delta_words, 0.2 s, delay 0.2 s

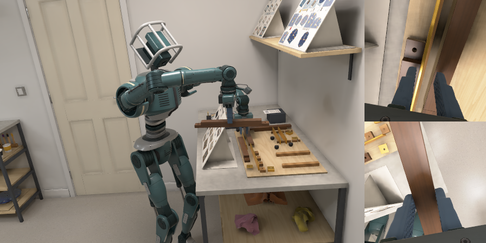R 169 434 1212, 0 100 0, -22 0 -97, 29. L 318 700 1691, -1 100 0, 100 1 -6, 26. Base. Camera 770, -3 33 94, 99 11 0

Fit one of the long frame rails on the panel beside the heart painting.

R right 0 close 10 L down 18 near 1 tipaway 0 B500500500
